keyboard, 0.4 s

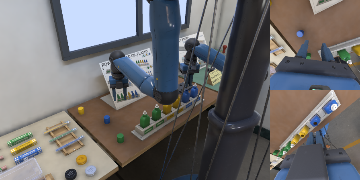R 288 536 1011, 1 100 1, 99 -1 14, 11. L -94 561 916, 0 100 0, 99 0 13, 45. Base. Camera 710, -1 49 87, 100 2 0

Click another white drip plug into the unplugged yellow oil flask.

R> a53 f13 s29 e1 x11
